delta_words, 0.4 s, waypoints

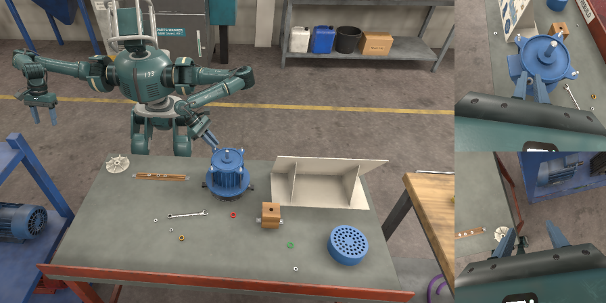R -767 751 970, -9 96 -26, -99 -6 9, 62. L -67 861 941, 63 71 -30, -45 3 -89, 15. Base. Camera 1839, -1 69 72, 100 1 0

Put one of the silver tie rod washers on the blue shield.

R left 1 L down 16 close 14 B500500500
